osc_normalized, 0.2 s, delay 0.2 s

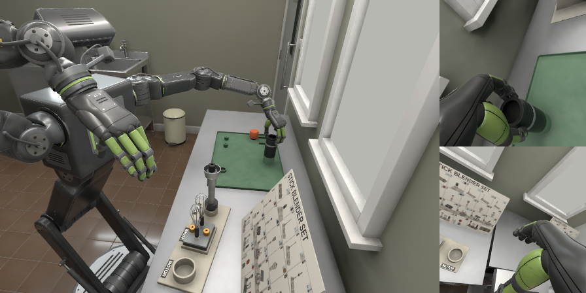R 392 -242 443, 0 0 -100, 100 0 0, 96, tips 15 -12 123, 21 106 124, 4 106 125, -13 107 122, -28 104 102. L 539 536 139, -1 0 -100, -89 46 1, 48, tips 16 -15 124, 24 -77 125, 6 -77 125, -9 -40 58, -21 -39 53. Base. Camera 709 -551 721, -32 80 -51, 92 39 3

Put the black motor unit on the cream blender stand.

[-0.004, -0.004, 0.000, 0.000, 0.000, 0.000, -1.00, 0.000, 0.000, 0.000, 0.000, 0.000, 0.000, 0.000, 0.000, 0.000, 0.000, 0.000, 0.000, 0.000, 0.000, 0.000, 0.038, -0.203, 0.155, -0.006, -0.006, -0.041, 0.31, 0.000, 0.000, 0.000, 0.000, 0.000, 0.000, 0.000, 0.000, 0.000, 0.000, 0.000, 0.000, 0.000, 0.000, 0.000, 0.000, 0.000, 0.000]
